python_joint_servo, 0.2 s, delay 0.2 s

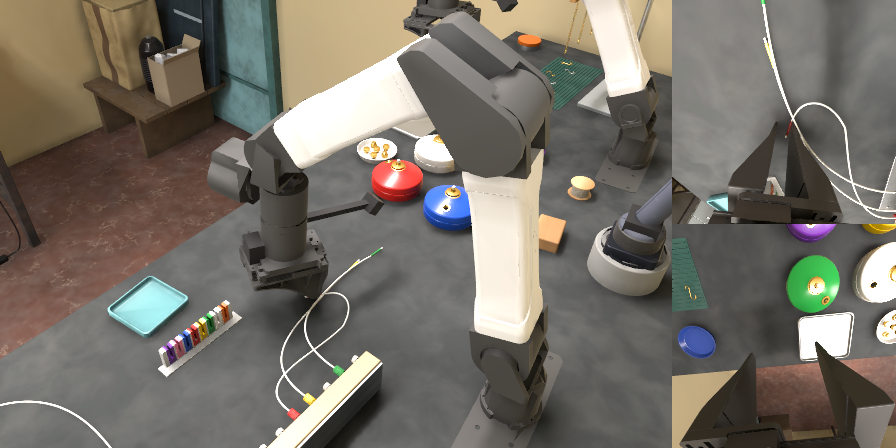R joints 0 30 68 87 87 2, 399 -291 119, -9 5 -100, 4 100 4, 75. L joints -2 12 115 49 92 53, 354 280 14, 5 4 -100, -82 57 -2, 17. Camera 14 746 625, 41 -64 -65, -84 -54 0
right.servo_j([-0.001, 0.526, 1.186, 1.515, 1.525, 0.032])
right.gripper.move(0.075)
left.servo_j([-0.030, 0.215, 2.015, 0.859, 1.608, 0.932])
left.gripper.move(0.017)

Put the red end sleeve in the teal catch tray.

left.servo_j([-0.028, 0.227, 2.007, 0.868, 1.606, 0.926])
